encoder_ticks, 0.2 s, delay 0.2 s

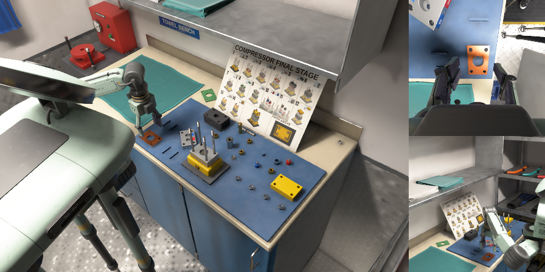R joints -86 104 57 136 -124 -101 47, 492 63 84, 0 0 -100, -97 25 0, 71. Torso joints 618. Base. Camera -163 -631 912, 59 40 -70, 48 -87 -9
1068,3233,2700,3594,638,899,2587,71,618,0,0,2048

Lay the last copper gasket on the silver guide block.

1057,3222,2709,3597,651,898,2604,70,618,0,0,2048
